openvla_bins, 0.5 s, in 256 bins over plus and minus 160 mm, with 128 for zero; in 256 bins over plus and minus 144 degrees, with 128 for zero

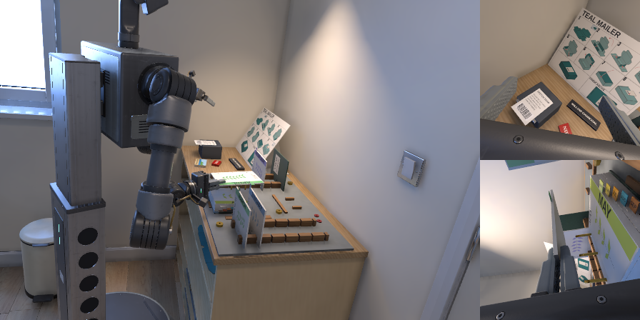R -70 88 1340, 79 -13 60, -6 95 29, 4. L -181 -292 1772, 47 29 83, 79 27 -55, 110. Base. Camera 652, 12 -94 -33

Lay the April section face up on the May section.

124 145 128 130 130 131 0 128 128 128 128 128 128 255 128 128 128
